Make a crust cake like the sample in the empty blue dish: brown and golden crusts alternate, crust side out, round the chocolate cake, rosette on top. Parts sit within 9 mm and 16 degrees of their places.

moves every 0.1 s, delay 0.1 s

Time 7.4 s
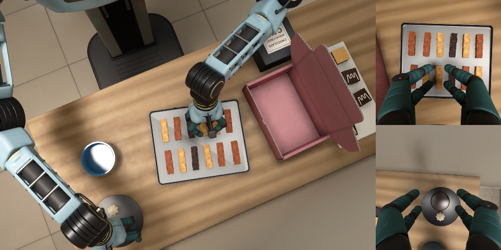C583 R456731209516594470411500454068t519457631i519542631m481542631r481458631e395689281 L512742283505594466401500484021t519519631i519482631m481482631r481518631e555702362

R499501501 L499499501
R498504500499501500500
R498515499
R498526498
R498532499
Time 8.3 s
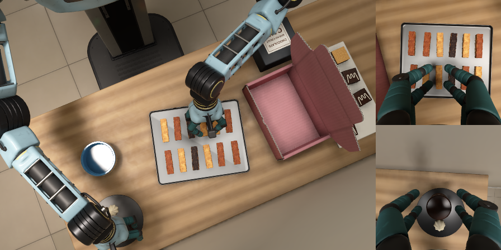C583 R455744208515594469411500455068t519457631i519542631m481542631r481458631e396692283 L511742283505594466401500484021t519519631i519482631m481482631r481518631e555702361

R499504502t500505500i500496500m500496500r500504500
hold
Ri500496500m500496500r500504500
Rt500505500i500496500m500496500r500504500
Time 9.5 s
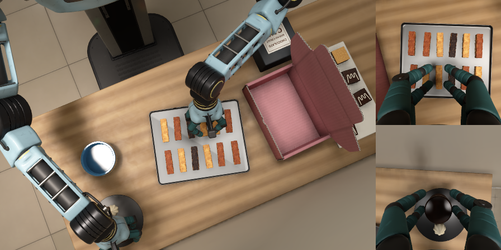C583 R455746208515594469411500455040t519471630i519527630m481534631r481466631e397693283 L511742283505594466401500484021t519519631i519482631m481482631r481518631e555702362

R498462507e494493497
R493457521
R486457539m500497500r500503500
R479465557
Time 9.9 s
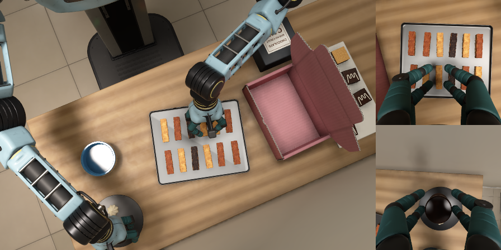C583 R455735210515594469411500455049t519467631i519532631m481535631r481465631e393691283 L511742283505594466401500484021t519519631i519482631m481482631r481518631e555702362

R475473569
R474484575m500496499r500504499
R474494576e454511520
R475506574
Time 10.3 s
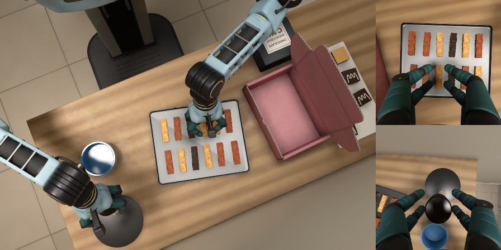C583 R448725232516593467411499455049t519467631i519533631m481534632r481466631e375694287 L511742283505594466401500484021t519519631i519482631m481482631r481518631e555702362

R477515568m500496499r500504499
R483518550
R489516531502500500500
R495513514m500496500r500505500
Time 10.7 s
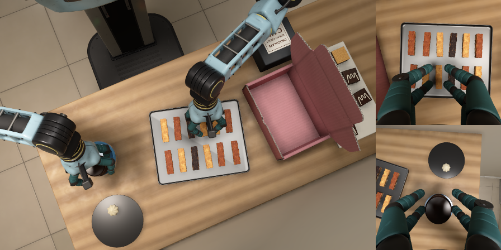C583 R440728255516593468411499455049t519467631i519533631m481534631r481466631e361697295 L511742283505594466401500484021t519519631i519482631m481482631r481518631e555702361

R498511506m500495500
hold
R500503502
hold
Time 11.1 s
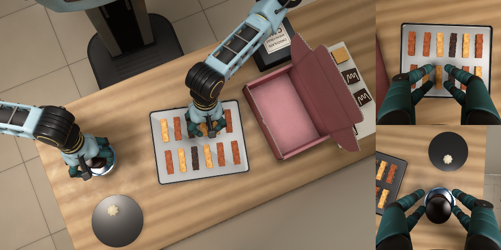C583 R439732258516594469411500455049t519467631i519533631m481534631r481467631e359698297 L511742283505594466401500484021t519519631i519482631m481482631r481518631e555702361

hold
hold
Rm500495499
hold
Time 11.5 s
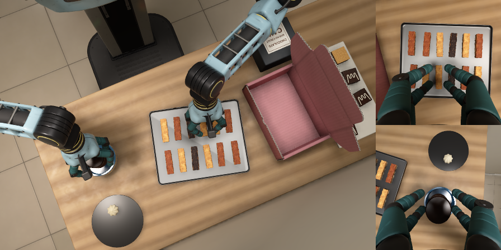C583 R439733258516594469411500455049t519467631i519533631m481533631r481467631e359698297 L511742283505594466401500484021t519519631i519482631m481482631r481518631e555702361

R499500501r500505499
R498501501
R497506501
R496512501
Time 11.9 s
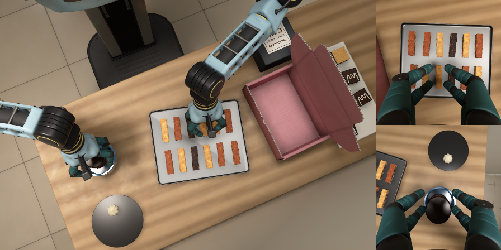C583 R439733258516594469411500455049t519467631i519533631m481533631r481467631e359698297 L511742283505594466401500484021t519519631i519482631m481482631r481518631e555702361

R496519501500499501500
R498524501
R499524501
R500521501m500496500
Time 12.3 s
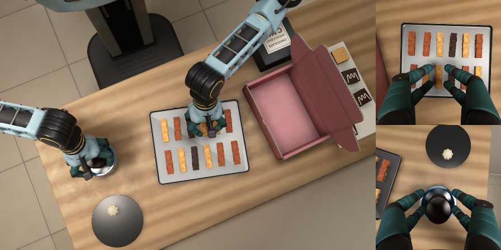C583 R438740258515594469411499454049t519467631i519533631m481533631r481467631e357699298 L511742283505594466401500484021t519519631i519482631m481482631r481518631e555702361

R500516502
R500511501
R500507501r500504500
hold
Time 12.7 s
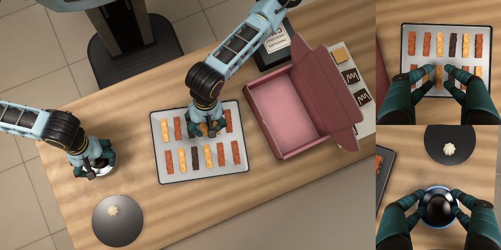C583 R438746258515594469411499454049t519467631i519533631m481533631r481467631e357700300 L511742283505594466401500484021t519519631i519482631m481482631r481518631e555702361

Rt500494500i500506500m500502500r500497500
Rm500504500r500496500
Rm500504500r500495500
Rm500504500r500496500
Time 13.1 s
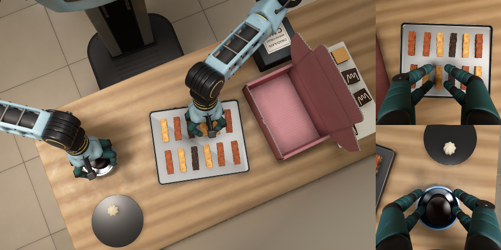C583 R438746258515594469411499454058t519462631i519537631m481535631r481465631e357700300 L511742283505594466401500484021t519519631i519482631m481482631r481518631e555702361

R500500501
hold
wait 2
R500493501
R500486501
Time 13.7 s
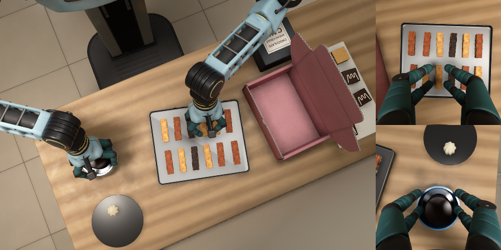C583 R438746258515594469411499454061t519461631i519538631m481538631r481462631e357700300 L511742283505594466401500484021t519519631i519482631m481482631r481518631e555702361

R500476501
R500471499
R504476488
R509487473t500506500i500494500m500494500r500506500
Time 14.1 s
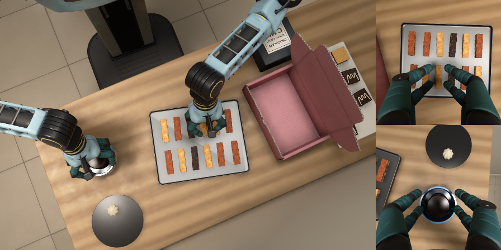C583 R438738258515594469411499454061t519461631i519538631m481538631r481462631e357699298 L511742283505594466401500484021t519519631i519482631m481482631r481518631e555702361

R516496453t500501500i500498500m500498500r500502500
R520499438t500505499i500492499m500492499r500508499
R522500431t500505500i500495500m500495500r500505500
R521500433t500505500i500495500m500495500r500505500e547497481
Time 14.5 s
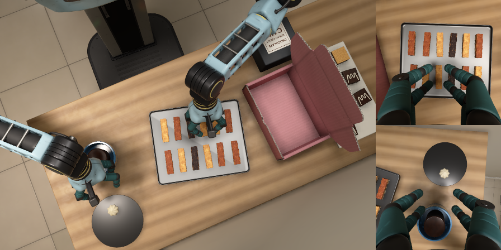C583 R443737241515594470411500454053t519465631i519534631m481533631r481467631e366698293 L511742283506594466401500484021t519519631i519482631m481482631r481518631e555702361

R516501449t500505500i500495500m500495500r500505500
R510503468t500502500i500499500m500499500r500501500
R505506485t500504499i500494499m500494499r500506499
R501508494t500503500i500498500m500498500r500502500
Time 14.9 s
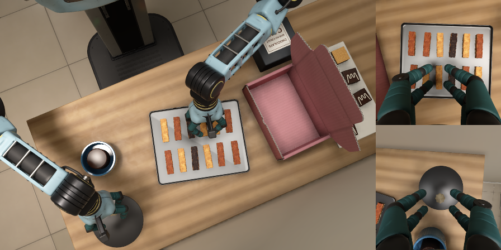C583 R448738224515594470411500454043t519470631i519530631m481529631r481471631e379697287 L511742283505594466401500484021t519519631i519482631m481482631r481518631e555702361

R500507499t500503499i500495499m500495499r500505499
Rt500499500i500500501m500500501r500499500
Rt500500501m500501500r500499500
Rt500500501r500499501
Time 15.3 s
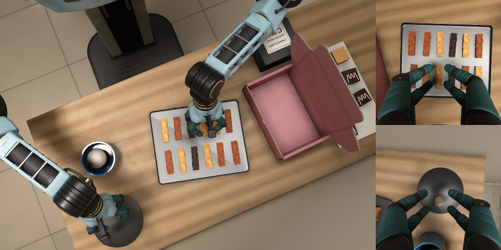C583 R448740223515594469411499454038t519472630i519526631m481526631r481474630e381697287 L511742283505594466401500484021t519519631i519482631m481482631r481518631e555702362

Rm500501500
hold
Ri500500499
hold
R499501501
R499505500
R498514499500501499500
R498523499
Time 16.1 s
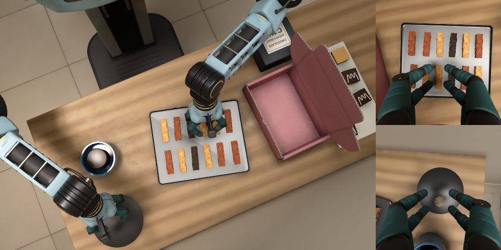C583 R448741222515594469411499454038t519473631i519527631m481527631r481473631e380698287 L511742283505594466401500484021t519519631i519482631m481482631r481518631e555702362

R498528500
R499528501500500500500
R499522501
R500515501
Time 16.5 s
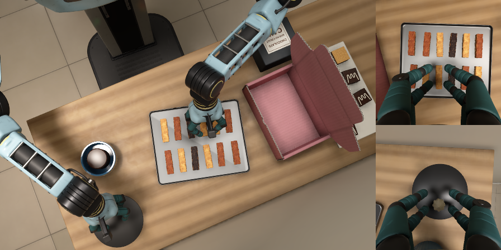C583 R448750222516594470411500455038t519473631i519527631m481527631r481473631e381700289 L511742283505594466401500484021t519519631i519482631m481482631r481518631e555702362

R500508501
R500504501t500506500i500495500m500494500r500505500
Ri500490500m500490500
Rt500506500m500495500r500505500
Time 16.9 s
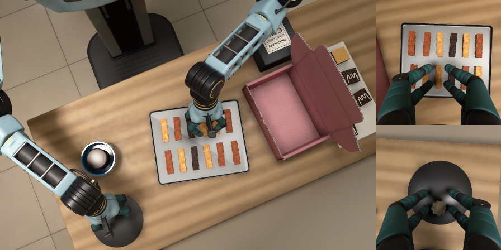C583 R448754222516594470411500455037t519474631i519527631m481526631r481474631e381701289 L511742283505594466401500484021t519519631i519482631m481482631r481518631e555702362

Rt500506500i500496500m500495500r500505500
Ri500497500m500497500r500505500
Rt500502499r500503499
Rt500504498i500492498m500492498r500507498
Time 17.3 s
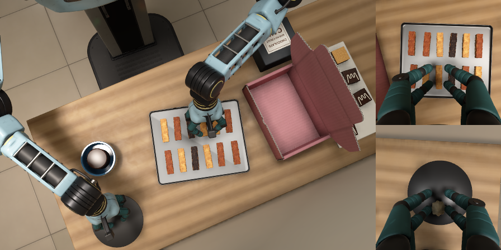C583 R448754222516594469411500455021t519482631i519519631m481520631r481480631e381701289 L511742283505594466401500484021t519519631i519482631m481482631r481518631e555702362

Rt500505498i500490497m500490497r500510497
R500498501
R500493501t500504499i500494498m500490497r500510497
R499486502t500497501i500507502m500499500r500502500
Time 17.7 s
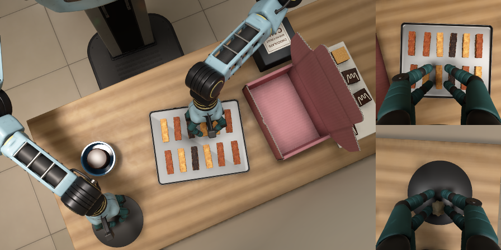C583 R448754222516594469411500455008t519486629i519511629m481518631r481481631e381701289 L511742283505594466401500484021t519519631i519482631m481482631r481518631e555702362

R499474503t500496502i500508503
R498464506m500498500r500503500
R494463520
R489468537
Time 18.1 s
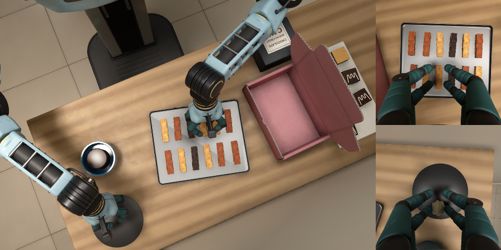C583 R448747223516594469411500455016t519484631i519516631m481519632r481480631e380699288 L511742283505594466401500484021t519519631i519482631m481482631r481518631e555702362

R483474555m500496499r500504499e465502513
R480476566r500505499
R479478570m500495499
R481480567r500505499
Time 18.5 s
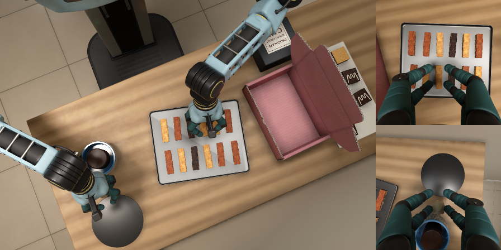C583 R443736238516594469411500455017t519483631i519517631m481519632r481481632e368699292 L511742283505594466401500484021t519519631i519482631m481482631r481518631e555702362

R486488550r500505499
R492496532m500494498r500506499
R496503515
R498507506
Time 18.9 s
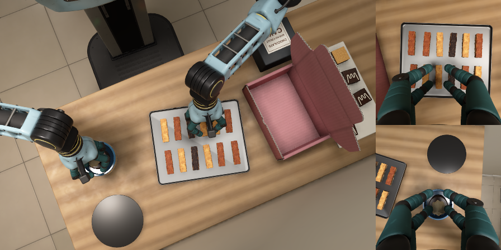C583 R438731257516594468411500455017t519483631i519517631m481519632r481481632e359697297 L511742283505594466401500484021t519519631i519482631m481482631r481518631e555702362

R500506502m500493498r500507498
hold
Rr500507497
hold
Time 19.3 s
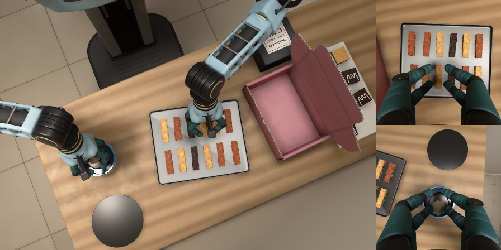C583 R438733258516594469411500455017t519483631i519517631m481519632r481481632e358697297 L511742283505594466401500484021t519519631i519482631m481482631r481518631e555702361

Rm500492498r500508497
Rm500492497
hold
Rr500508497 L500500501
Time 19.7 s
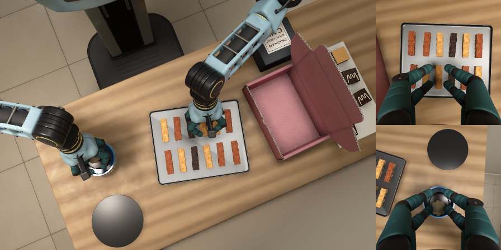C583 R438733258516594469411500455017t519483631i519517631m481519632r481482631e358697297 L511742283505594466401500484021t519519631i519482631m481482631r481518631e555702361

R499501501m500491497 L500502501
R499503501r500509497 L500507500500499500500
R499510500 L499515499
R500516500 L499522499
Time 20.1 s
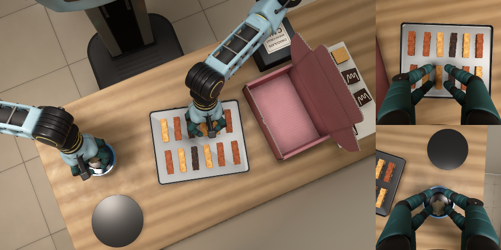C583 R438734258516594469411500455017t519483631i519517631m481518631r481482631e358698298 L511743283505594466401500484021t519519631i519482631m481482631r481518631e555702362

R500519501500499500500 L499527500
R500517501m500490497r500510497 L499527500
R500512501 L499521501
R500508501 L500514501
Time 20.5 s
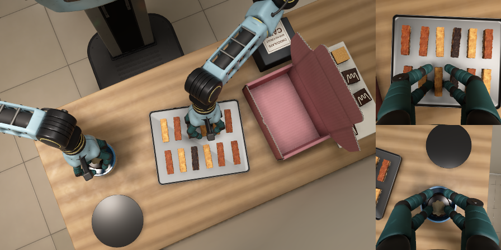C583 R438740258516594470411500454017t519483631i519517631m481518631r481482631e357699299 L511752282506594466401500484021t519519631i519482631m481482631r481518631e553704362

R500504501 L500507501
Rm500489497
Rr500511497
hold
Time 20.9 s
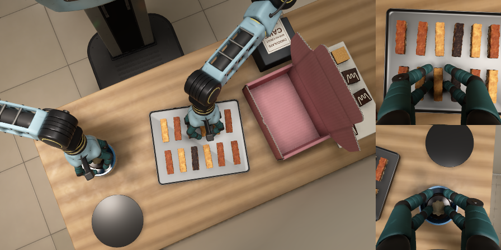C583 R438742258516594470411500454017t519483631i519517631m481518631r481482631e357699299 L511755282506594466401500484021t519519631i519482631m481482631r481518631e553705363

Rt500490500i500510500m500500498r500500498 Lt500498499i500503499m500502499r500498499
Rm500502498r500499498 Lt500494498i500508498m500507498r500493498
Ri500509500m500503498r500497498 Lt500493498i500510497m500510497r500491497
Rm500504498r500497498
Rm500505500r500495500 Lt500497499i500505498r500492498
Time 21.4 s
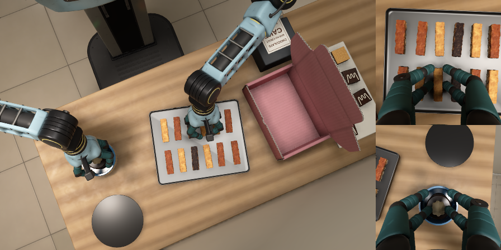C583 R438742258516594470411500454035t519474631i519525631m481520630r481480630e357699299 L511755282506594466401500484010t519514630i519487629m481484630r481516630e553705363

Rm500506501r500494501 Lm500508498
hold
hold
R500494501r500498501 L500496501t500505502i500492503m500500501r500501501
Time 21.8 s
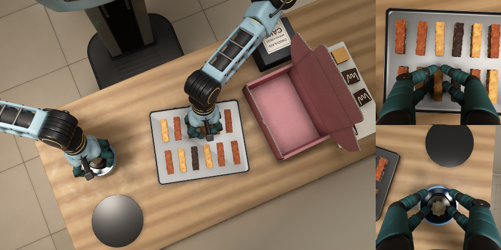C583 R438742258516594470411500454037t519473631i519527631m481525630r481475630e357699299 L511755282506594466401500484003t519511629i519492628m481484630r481515630e553705363

R500487501m500501501 L500489501m500500502r500501502
R500476501 L500477501501499501500t500504502i500493503
R501470502500499500500 L498468501502498502500
R505473506500493501500 L494470500505495506500m500502500
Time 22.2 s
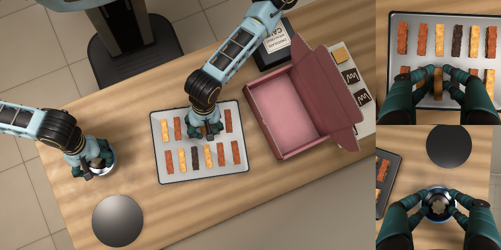C583 R438738258516594470411500454037t519473631i519527631m481527631r481473631e357698298 L511752282506594467401500483014t519516631i519485630m481483632r481517631e553704362

R510480510500484501500t500505500i500495500m500495500r500505500 L490476499509492510500
R518484517499473501500 L488482499513489513500e488501482
R524485522498463501500t500505500i500495500m500495500r500505500 L486484499515488514500r500498499
R528484525497458500500t500505500i500495500m500495500r500505500 L486485499516488514500m500502499
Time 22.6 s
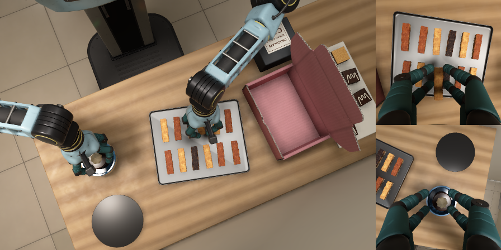C583 R441730261520594472420499440031t519477631i519524631m481524631r481476631e359696296 L508743282499597476404492475015t519516631i519484631m481484632r481517632e552703357

R530484527495456499500t500504500i500495500m500495500r500505500 L485485499516488514500
R530483527494456497500t500504499i500494499m500494499r500505499e511502494 L485485499516487514500r500498499
R530483527493456497500t500501500i500498500m500498500r500503500 L485485499517487513500m500502499e488493478
R529483526491457495500m500499500r500501500 L486485499518487512500r500497499e492486478
